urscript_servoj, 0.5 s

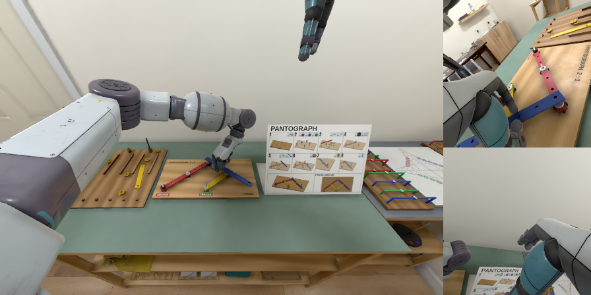R joints 138 29 -74 101 77 -105 74, 689 -14 528, 0 0 -100, 99 -11 0, 119, tips 21 -14 152, 30 130 154, 6 130 155. L joints 116 34 -108 86 114 -105 -145, 661 197 50, -4 2 -100, 96 -27 -4, 7, tips 24 -39 133, 26 -75 136, 9 -56 79. Torso joints 453. Base. Camera 210 30 570, 73 27 -63, 35 -94 0
servoj([2.4057, 0.5104, -1.2885, 1.7683, 1.3506, -1.8265, 1.2883]) # right
rq_move(0) # right
set_thumb([0.021, -0.014, 0.152]) # right
set_index([0.030, 0.130, 0.154]) # right
set_middle([0.006, 0.130, 0.155]) # right
servoj([2.0321, 0.5910, -1.8808, 1.4980, 1.9899, -1.8351, -2.5232]) # left
rq_move(241) # left
set_thumb([0.024, -0.039, 0.133]) # left
set_index([0.026, -0.075, 0.136]) # left
set_middle([0.009, -0.056, 0.079]) # left
set_torso([0.453])
set_base([0.000, 0.000, 0.0000])

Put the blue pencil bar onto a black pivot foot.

servoj([2.0255, 0.5901, -1.8807, 1.4950, 1.9846, -1.8311, -2.5252]) # left
rq_move(255) # left
set_thumb([0.024, -0.046, 0.130]) # left
set_index([0.028, -0.068, 0.133]) # left
set_base([0.000, 0.000, 0.0004])
